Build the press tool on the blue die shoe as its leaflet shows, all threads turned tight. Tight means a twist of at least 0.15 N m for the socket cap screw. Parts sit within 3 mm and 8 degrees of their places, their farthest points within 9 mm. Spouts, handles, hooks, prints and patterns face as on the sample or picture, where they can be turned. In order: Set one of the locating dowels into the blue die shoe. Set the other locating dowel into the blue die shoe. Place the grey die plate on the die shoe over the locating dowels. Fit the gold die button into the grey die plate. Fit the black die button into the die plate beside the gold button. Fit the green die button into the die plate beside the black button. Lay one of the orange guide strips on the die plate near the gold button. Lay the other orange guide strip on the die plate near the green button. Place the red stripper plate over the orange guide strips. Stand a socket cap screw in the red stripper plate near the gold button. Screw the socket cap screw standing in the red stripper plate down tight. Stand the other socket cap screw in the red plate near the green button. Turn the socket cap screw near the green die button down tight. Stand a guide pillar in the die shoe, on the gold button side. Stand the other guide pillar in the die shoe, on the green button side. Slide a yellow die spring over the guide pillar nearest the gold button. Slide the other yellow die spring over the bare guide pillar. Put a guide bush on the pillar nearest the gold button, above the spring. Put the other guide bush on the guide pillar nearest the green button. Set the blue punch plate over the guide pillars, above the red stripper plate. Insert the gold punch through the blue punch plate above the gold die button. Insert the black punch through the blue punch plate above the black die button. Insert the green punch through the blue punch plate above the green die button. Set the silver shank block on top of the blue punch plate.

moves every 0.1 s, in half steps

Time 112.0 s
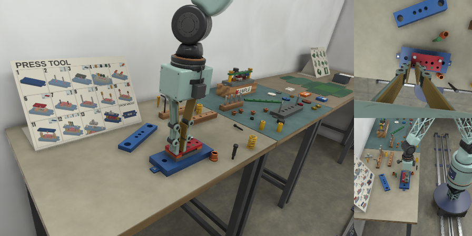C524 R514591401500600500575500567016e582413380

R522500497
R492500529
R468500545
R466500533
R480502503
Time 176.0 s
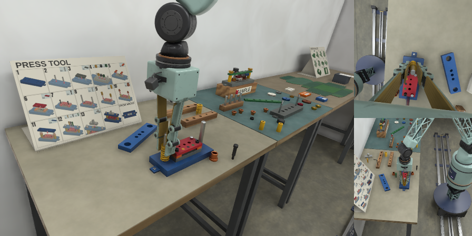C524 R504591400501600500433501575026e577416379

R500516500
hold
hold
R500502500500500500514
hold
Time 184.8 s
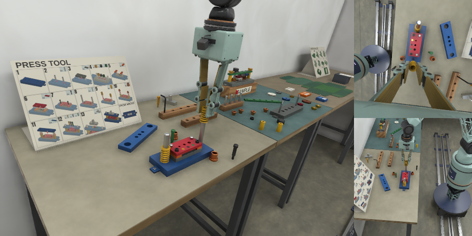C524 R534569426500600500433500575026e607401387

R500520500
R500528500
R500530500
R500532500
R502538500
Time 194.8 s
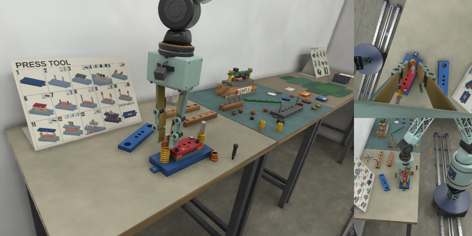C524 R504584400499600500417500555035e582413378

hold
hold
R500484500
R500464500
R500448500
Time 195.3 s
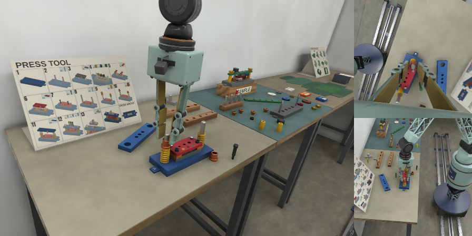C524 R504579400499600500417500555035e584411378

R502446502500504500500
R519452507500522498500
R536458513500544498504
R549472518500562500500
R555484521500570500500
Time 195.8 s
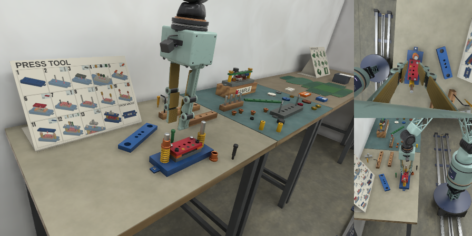C524 R512569403499600500440499580039e595405376

R558494522500574498500
R560496522500576498500
R560498522500574498500
R560500522500574498500
R560504522499576496500
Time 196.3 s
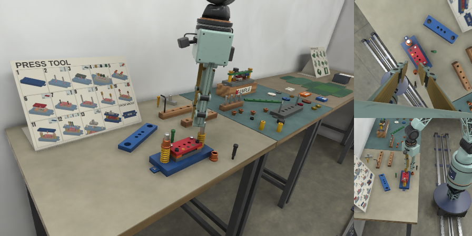C524 R528568409499600500504500600039e605400378

R561508520499576496500
R560520522500574498500
R558534522502572498500
R555560521502570498500
R549586518501562496500
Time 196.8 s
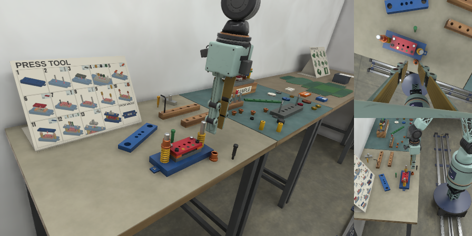C524 R543578414499600500565501576039e609399382

R532598514500540498500
R515590506500518498500
R504564501502506498500
R502538500
R502514498
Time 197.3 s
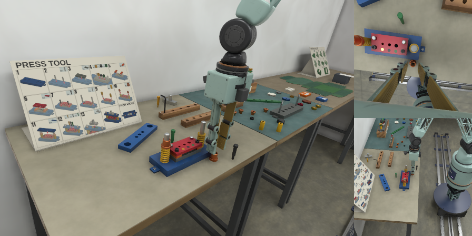C524 R546595415501600500575500566039e596407390

hold
hold
hold
R498514500
R498528500
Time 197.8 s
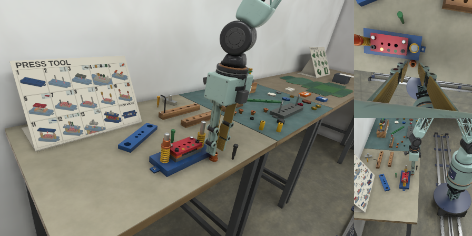C524 R546596415500600500575500566039e595408390

R498534502
R500526502
R500514500
hold
hold
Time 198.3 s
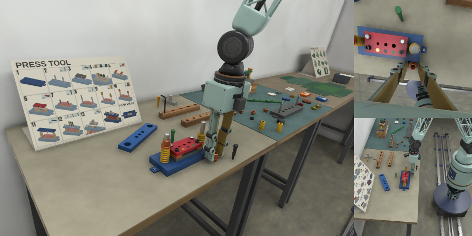C524 R546602415501600500575500567039e591411393

R500500500500500502473
hold
hold
hold
hold
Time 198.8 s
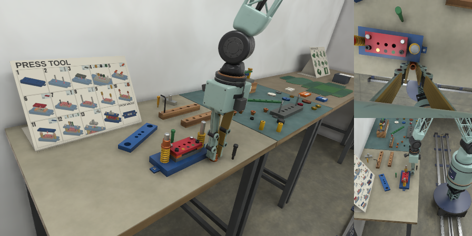C524 R545602415500600500575500567022e591411393

hold
hold
hold
hold
hold
R500484500
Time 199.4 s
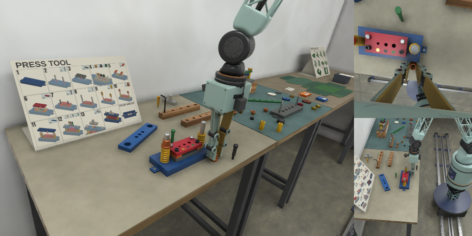C524 R546602415500600500575500567021e591411393

R500464500
R500432500
R500410502
R496390503
R491390509
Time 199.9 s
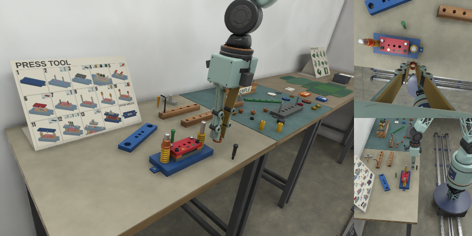C524 R545584416499600500575501567021e606401385

R473402524
R457422540
R446464550
R450502549502500500500
R466522533
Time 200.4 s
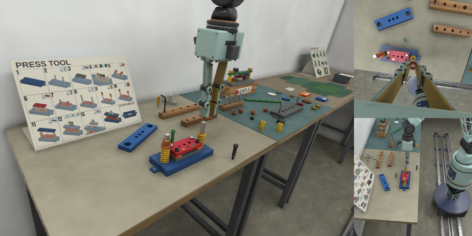C524 R536568425501600499575500567021e609400386

R486522512503500504500
R498514502
hold
R500500500
hold
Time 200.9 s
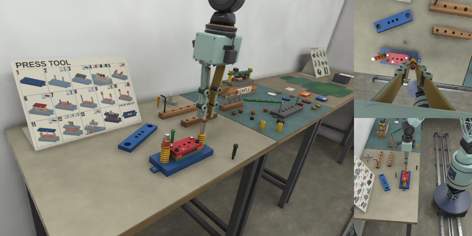C524 R534571427499600500575501567021e607401387

hold
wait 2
R500502500
R500504500
R500508500
R500512498
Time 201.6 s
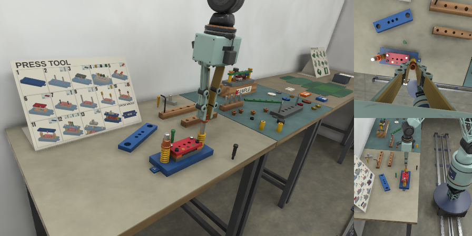C524 R534572427499600500575500567021e606402388

R500520498
R500526500
R500530500
R500530500
R500532500
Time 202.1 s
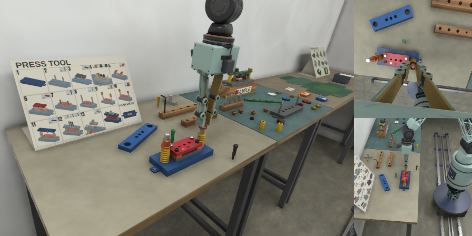C524 R534579426499600500575500567021e602404390

R500532500
R500524500
R500512500
hold
hold
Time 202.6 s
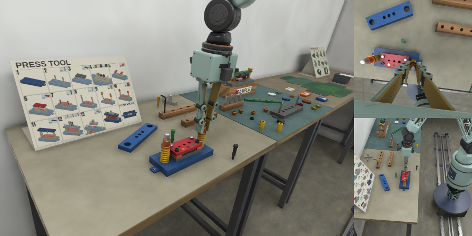C524 R534584426499600500575500567021e598406392

hold
R500502500500500500514
hold
hold
hold
hold
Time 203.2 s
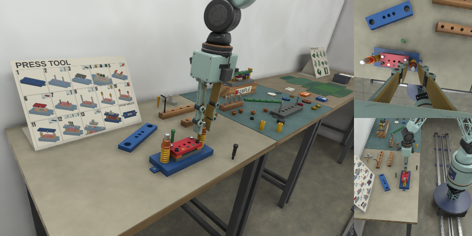C524 R534584426499600500575500567035e598406392

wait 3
R500484500
R500468500
R502452500
R496450501500502500500
R484446504500510500500
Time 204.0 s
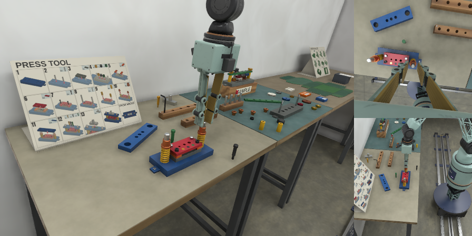C524 R534576427499600501575501566035e604403389

R465452509500520500531
R430482518500540498500
R400516524498556498500
R387544528498564498500
R389552527500564500500
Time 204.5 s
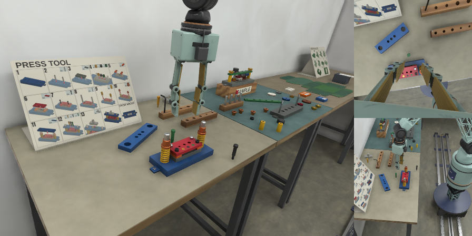C524 R515573431501600500594499534066e593409392

R388558525500564502500
R388562525501564504500
R393562527503562504500
R399564526503558506500
R416564520503548506500
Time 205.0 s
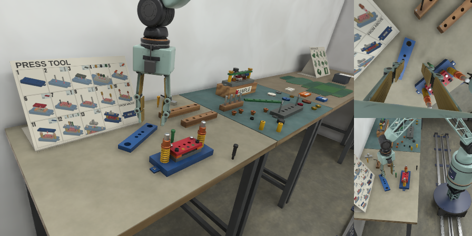C524 R487588438502600499598497479066e569429400

R439558514503536506500
R467546507503520506500
R486532504
R498518500
hold
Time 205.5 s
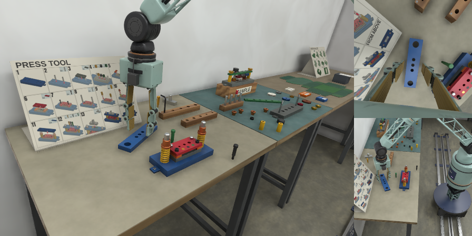C524 R479598440501600500593499462066e560437403

hold
hold
R500512500
R500524500
R500530500
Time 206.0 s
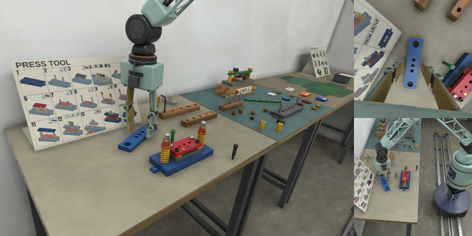C524 R479601440500600500593500463066e560438403

R500524498
R500512498
R500506500
hold
R500500500500500500473
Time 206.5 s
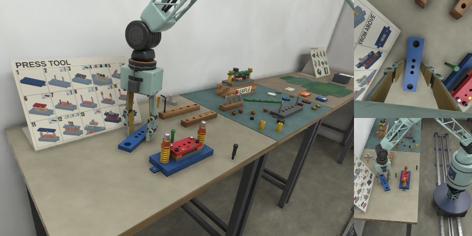C524 R479604440500600500593500463066e558439403

R500500500
hold
hold
hold
hold
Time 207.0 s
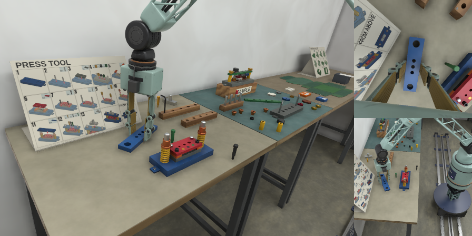C524 R479604440500600500593500463049e558439403

hold
hold
hold
hold
R502482498
R507460495500502500500
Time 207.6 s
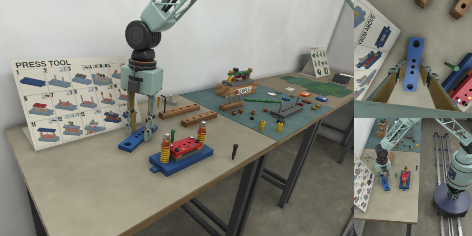C524 R479603439500600500593500462049e559439403

R528430482500510500500
R552408467500518500500
R572402452500522500500
R579408447500524498500
R583418446497526496500
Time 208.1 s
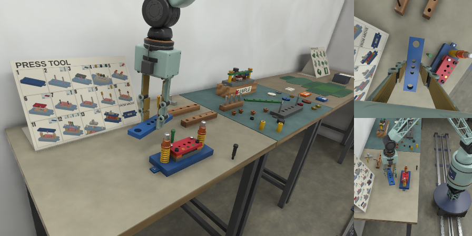C524 R491586432498600501587502451049e575421394

R587420446497528496500
R589424443497530496500
R589434441497528496500
R576468449497524496500
R559502462497518496500
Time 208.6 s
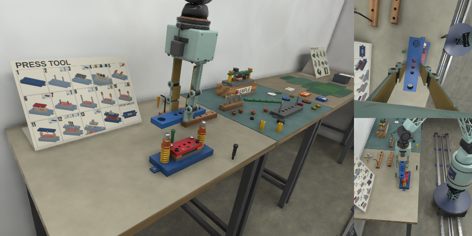C524 R513569417498600501572502430049e597405382

R533522479497510496500
R511520492497504496500
R500508500
hold
hold
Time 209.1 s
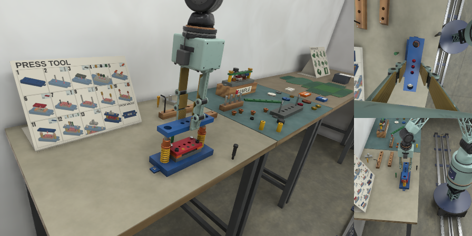C524 R519573413501600500567500425049e596405382

R500494500
hold
hold
hold
R500496500
R500498500
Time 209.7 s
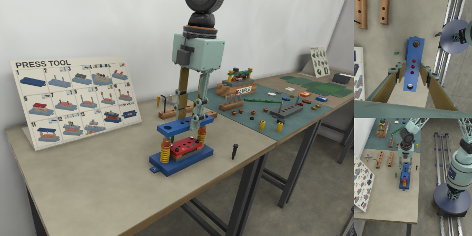C524 R519574413500600500567500425049e596405382

R500504500
R500510500
R500516500
R500518500
R500514500
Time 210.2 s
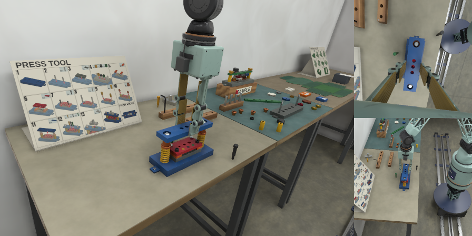C524 R519579413500600500567500425049e594407383

R500510500
R502514498
R500522498
R500526498
R502524500
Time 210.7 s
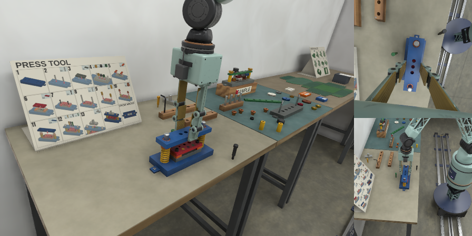C524 R519583413500600500567500425049e591409384

R502522500
R500522500
R500528500
R500532500
R502534500
R502530500
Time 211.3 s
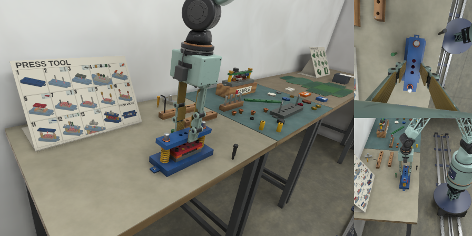C524 R519584413500600500567500425049e589409385

R502516500
R502500500
R502496500
hold
hold
hold
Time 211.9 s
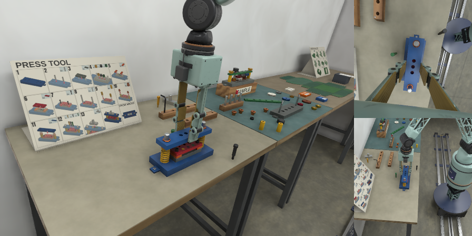C524 R519584413500600500567500425049e590409385

hold
hold
R500502500500500500513
hold
hold
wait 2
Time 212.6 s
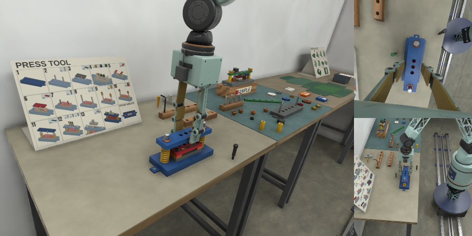C524 R519584413500600500567500425062e590409385

hold
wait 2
R500482500
R499464506
R492450529
R482454561500500498470
